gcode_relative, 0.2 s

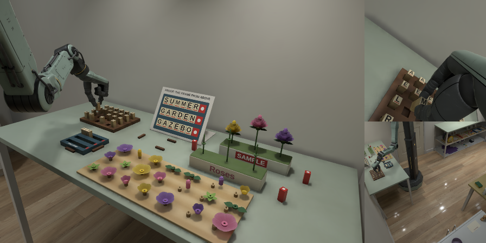R 221 601 91, 2 2 -100, 75 66 2, 2, tips 19 40 148, 22 70 150, 8 54 76, -13 52 68. Camera 351 -544 445, 22 90 -38, 97 -23 3

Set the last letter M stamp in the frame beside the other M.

G91 G1 X0.7 Y-7.6 Z5.8 A1.0 B-0.3 C0.0 S0.0
